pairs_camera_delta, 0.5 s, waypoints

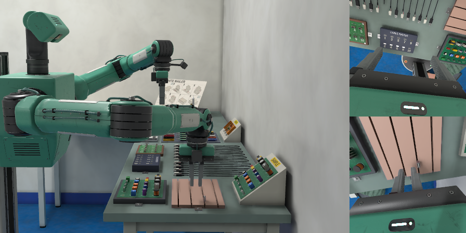R 69 213 1480, -2 99 14, 100 2 -3, 15. L -52 -68 1877, -1 99 15, 3 15 -99, 110. Camera 503, 1 -99 -15

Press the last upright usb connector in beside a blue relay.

R: position x=+27 y=+28 z=-1 rotation rx=-0.2 ry=-1.9 rz=-0.6 | L: position x=+0 y=+0 z=+1 rotation rx=+0.1 ry=+0.0 rz=+0.0
